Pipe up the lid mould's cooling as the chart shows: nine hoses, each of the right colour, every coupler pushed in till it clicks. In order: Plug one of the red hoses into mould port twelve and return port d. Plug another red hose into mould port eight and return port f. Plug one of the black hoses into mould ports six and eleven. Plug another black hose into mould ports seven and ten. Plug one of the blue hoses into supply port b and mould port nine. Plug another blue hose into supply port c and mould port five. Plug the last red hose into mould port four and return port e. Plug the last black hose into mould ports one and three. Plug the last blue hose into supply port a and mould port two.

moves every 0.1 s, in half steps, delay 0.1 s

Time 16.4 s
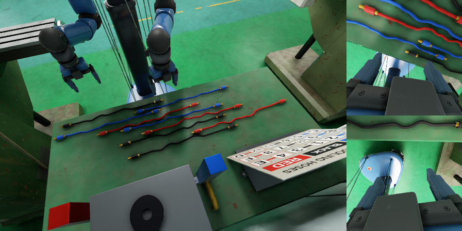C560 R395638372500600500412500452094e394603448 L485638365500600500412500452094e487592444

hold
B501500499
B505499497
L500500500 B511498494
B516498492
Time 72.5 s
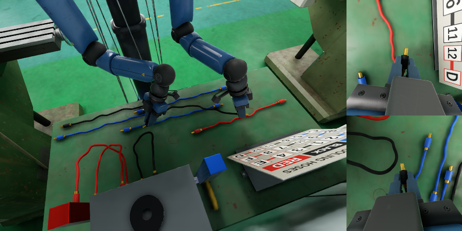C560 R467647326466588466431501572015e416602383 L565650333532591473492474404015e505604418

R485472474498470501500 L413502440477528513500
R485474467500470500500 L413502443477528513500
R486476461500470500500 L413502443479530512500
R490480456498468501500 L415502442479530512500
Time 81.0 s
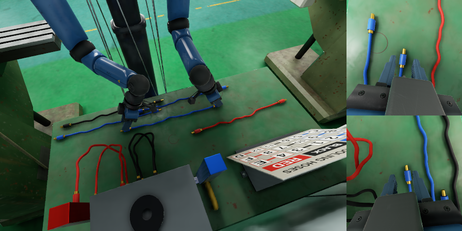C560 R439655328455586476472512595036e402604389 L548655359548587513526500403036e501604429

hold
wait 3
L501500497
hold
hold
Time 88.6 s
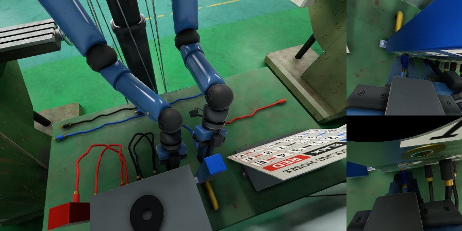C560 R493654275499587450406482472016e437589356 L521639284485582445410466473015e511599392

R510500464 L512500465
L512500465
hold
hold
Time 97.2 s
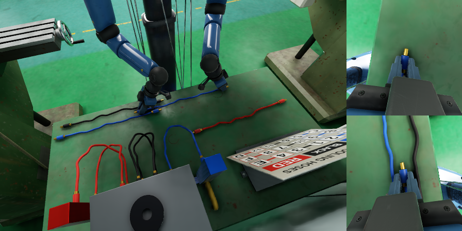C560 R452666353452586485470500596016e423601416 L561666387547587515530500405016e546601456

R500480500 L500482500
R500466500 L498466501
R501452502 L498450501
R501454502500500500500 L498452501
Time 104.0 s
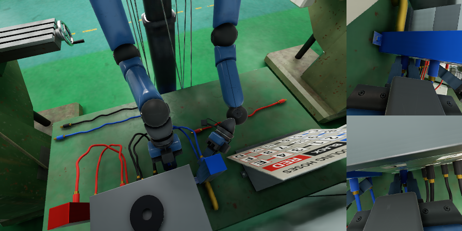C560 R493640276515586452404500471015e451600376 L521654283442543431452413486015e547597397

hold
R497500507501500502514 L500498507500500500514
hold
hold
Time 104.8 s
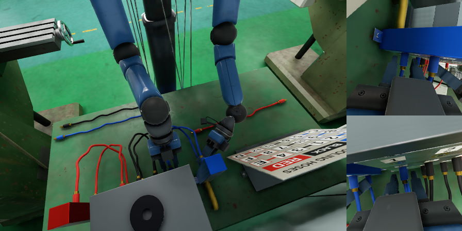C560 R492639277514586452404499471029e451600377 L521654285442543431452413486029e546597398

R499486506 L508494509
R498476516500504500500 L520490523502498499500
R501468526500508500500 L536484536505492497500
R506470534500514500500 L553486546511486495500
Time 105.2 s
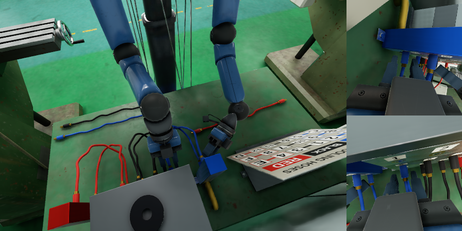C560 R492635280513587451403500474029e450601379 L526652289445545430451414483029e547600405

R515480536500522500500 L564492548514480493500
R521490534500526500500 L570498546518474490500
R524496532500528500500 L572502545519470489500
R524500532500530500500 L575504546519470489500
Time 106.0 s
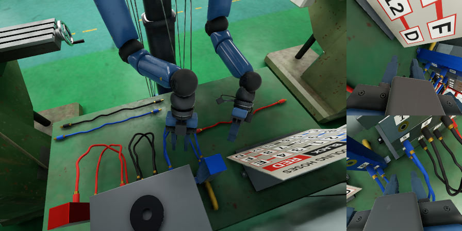C560 R502632295491586450401499516029e456601382 L557652311483571432456433440029e544604427

R528500534500530500500 L575506550522472490500
R528502534502530499500 L574506551522470490500
R528504534502530499500 L574506551521470488500
R526504535500530500500 L574506551521470488500
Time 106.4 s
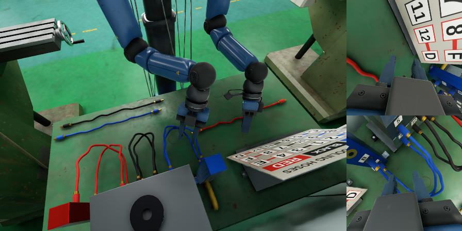C560 R508633303480587454408499539036e461599382 L574653322503582443467447422036e543604430

R526506535500528500500 L574504551522470490500
R528508534500528500500 L574504551522470490500
R527512532500530500500 L574504551521472488500
R524514532502530499500 L574504551521472488500
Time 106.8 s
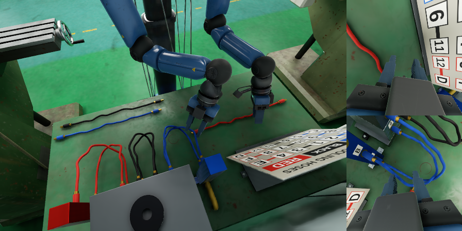C560 R514635311470586459419499559036e468597381 L590654334521589459482462409036e544604430

R523518530502530499500 L574504551522470490500
R522524529500530500500 L572504553524470489500
R520530530500528500500 L572504553523472487500
R517534529500528500500 L572504553521472488500
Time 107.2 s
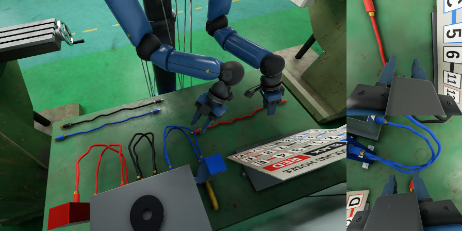C560 R519640317461586467435499576036e474594379 L607655346536591480501479402036e546604427

R515536526499530498500 L570504554522470490500
R513542523501530497500 L569502552522470490500
R512546521502530499500 L569502552522472490500
R508544519500526500500 L562502545520474491500
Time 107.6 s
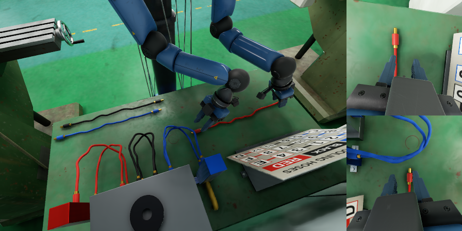C560 R522650323455586477454500589036e480591377 L622655358544589504522493403036e551603421

R503538515500522500500 L549500537516480492500
R501524509500514500500 L531500525510488493500
R501510504
hold
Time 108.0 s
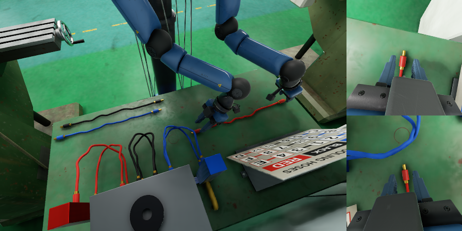C560 R523656325452586482464500593036e483588375 L630656363547587516532500405036e554602418

L497498499500500500500
hold
hold
R498512497501502497500 L501512497500498500500
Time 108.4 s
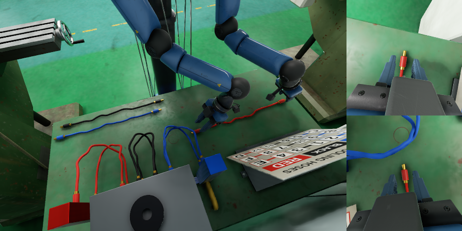C560 R523655325453586482464500593036e483589375 L630655363547587516532500405036e554602418

R495524496 L499526498
R494536499500502500500 L499536498500498500500
R496540498500502500500 L497538499
R497532499 L499532498
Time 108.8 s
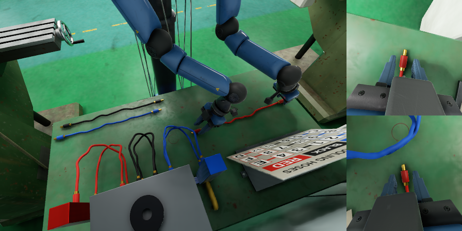C560 R522663324453587483466500594036e484587374 L629663363547587517534500406036e554602417

R500522500 L500522500
L500510500
R500502500
hold
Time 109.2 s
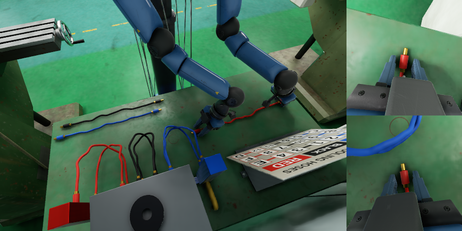C560 R522666324453587483466500594036e485586373 L630666363547587517534500406036e555602416

R500500500500500500464 L498498501500500500464
R500500500
L500500500
hold
hold
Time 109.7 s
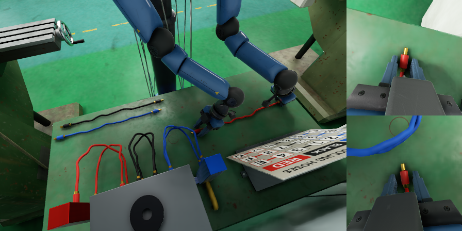C560 R522666324453587483466500594033e485586373 L629666363547587517534500406017e555602416

hold
hold
hold
R500498500 L500498500
R499488503 L499488503
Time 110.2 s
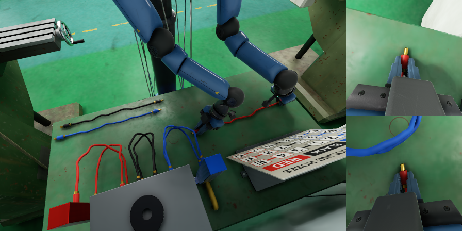C560 R522666324453587483466500594015e485586373 L629666363547587517534500406016e555602416

R497476507499500498500 L497476507
R492466524496500498500 L492466527
R487458548492500498500 L485458549
R479458568486500497500 L479462568
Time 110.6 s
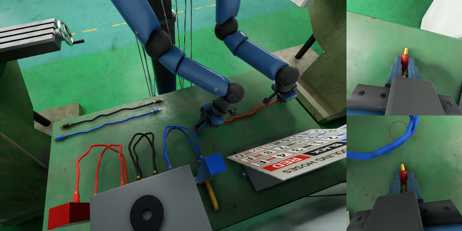C560 R521660328454587481466502594015e478592380 L628660367547587517534500406016e551603422

R477464576485500496500 L477468576
R482476558489500498500 L483478557
R490488531 L491490530
R498496511 L498498511
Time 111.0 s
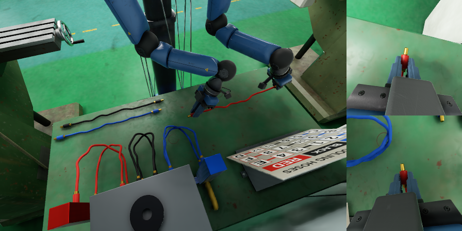C560 R517653342457586473465512593015e469598389 L624654380547587516534499406016e544604431

hold
hold
R498500501
hold
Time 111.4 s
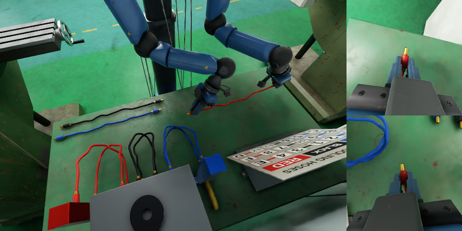C560 R517653342456586473466512593015e469598389 L624654381547587517534500406016e544604431

hold
R498498501 L498498501
R498500501 L498500501
hold
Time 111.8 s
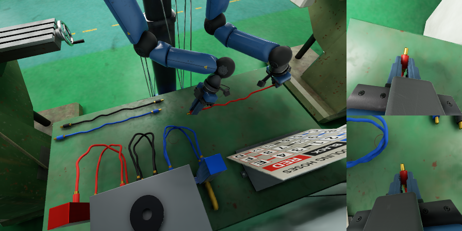C560 R516653342456586473466512593015e468598389 L624654381547587517534500406016e544604432

hold
hold
B500499500
B499495500
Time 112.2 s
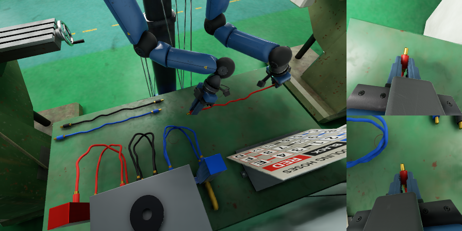C560 R516653342456586473466512593015e468598389 L624654381547587517534500406016e543604432

B498487500
B497477500
B496468500
B495461500
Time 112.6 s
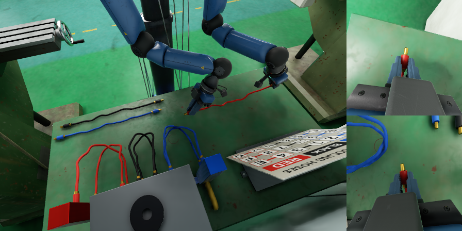C560 R510653341456586473466512593015e459598387 L618655380547587517534500406016e534604430

B494455500
R496498501499500498500 B493450499
B492447499
B492446500
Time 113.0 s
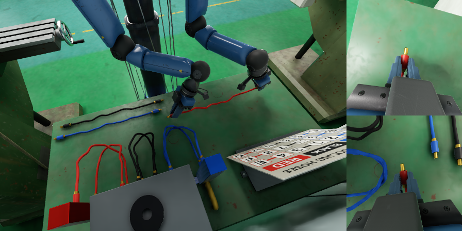C560 R488653338457586473466512593015e437599384 L596654376547587517534500406016e512604426

B492446500
B493446500
L500498500 B493449500
B494454500
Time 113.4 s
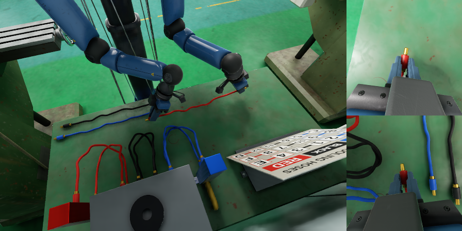C560 R464653334457586473466512593015e413599380 L571654373547587517534500406016e489604423

B494460500
B495467500
B496476500
B498484500
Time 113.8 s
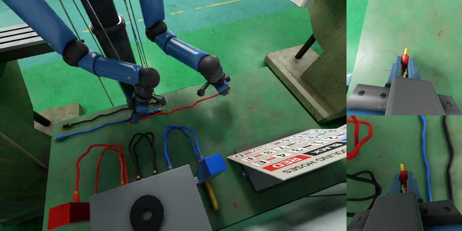C560 R447653331457586473466512593015e398599378 L554653370547586517534500406016e474604420

hold
hold
hold
hold
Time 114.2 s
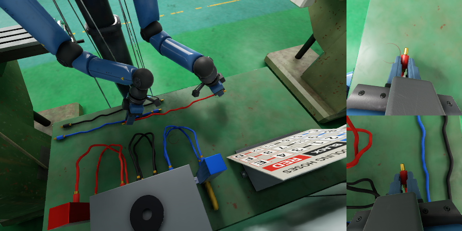C560 R444653331457586473466512593015e396599378 L552654369547587517534500406016e472604420

hold
L496496501500500500500
hold
L500500500
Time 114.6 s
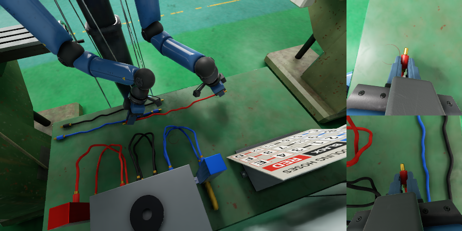C560 R445653331457586473466512593015e396599378 L552654370547587517534500406016e472604420

hold
hold
hold
hold
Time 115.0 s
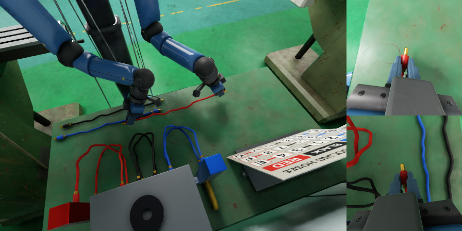C560 R445653331457586473466512593015e396599378 L552654370547587517534500406016e472604420

R488492493498496497500 L488494489500506500500
R477486484495490493500 L475488474500512500500
R462476473495482489500 L458482456500520500500
R449466464493476486500 L442478440499528498500
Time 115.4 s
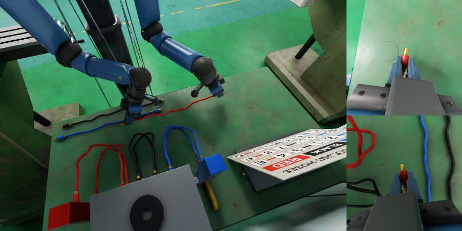C560 R441651329462587469461515591015e389601380 L549652365548587514528500404016e471604421

R441462460490472482500 L431474431499532498500
R441460460489470481500 L425472425498534501500
R445460458488470482500 L424474424498534501500
R449462457488470482500 L427476424498534501500
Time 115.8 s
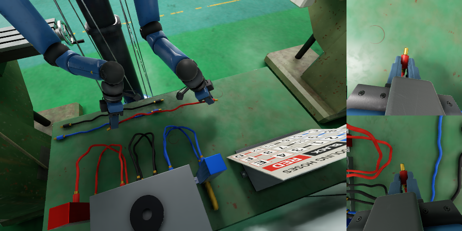C560 R429642320482588457446528579015e371604388 L533647350551586501503499400016e471604422

R452466458489470481500 L425476423498536501500
R454468457489470481500 L425476423500536500500
R454472454489470481500 L424476424500534500500
R455476451489470481500 L424476424498534501500
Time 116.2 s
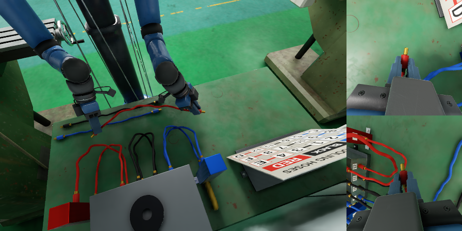C560 R418635310506585449434542562015e361603398 L516641333550586487476499403016e472604417

R458480449489470481500 L424478424498534501500
R464486447489470481500 L425478423498534501500
R470492445489470481500 L425478423498534501500
R475496442489470481500 L424478424500534500500
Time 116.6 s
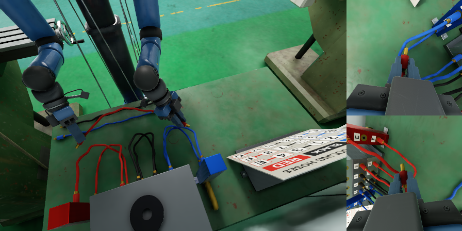C560 R409631299532579447429557542015e364603402 L499636316545586474452499413015e471603408

R481502440490470482500 L422480425500534500500
R488508440490470482500 L422482425500534500500
R498514441489468481500 L422484425500534500500
R507516439489468481500 L422484428500534500500
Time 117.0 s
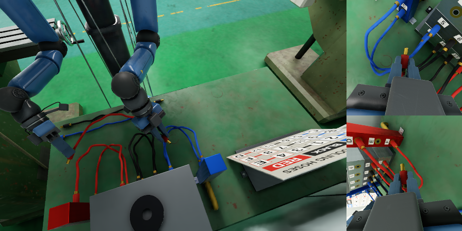C560 R405633285554568451431570521015e368604391 L482632299537585464431499428015e468600396

R518518437490470482500 L422482428500534500500
R530520438492470481500 L423482426500534500500
R543518442492470481500 L426482430501534502500
R550516446492472481500 L429482435501534502500
